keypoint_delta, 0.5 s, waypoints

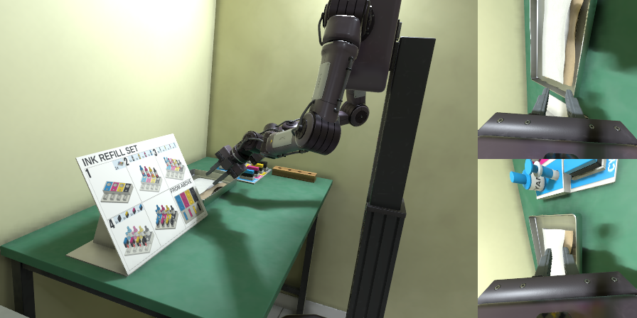R 17 389 1436, -64 73 25, 68 69 -27, 21. L -60 390 1238, -64 72 25, 67 69 -27, 31. Base. Camera 499, 2 25 97, 100 -9 0

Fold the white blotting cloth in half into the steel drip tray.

R549450475456475516588565464 L538450465588561465460479515 B500499500
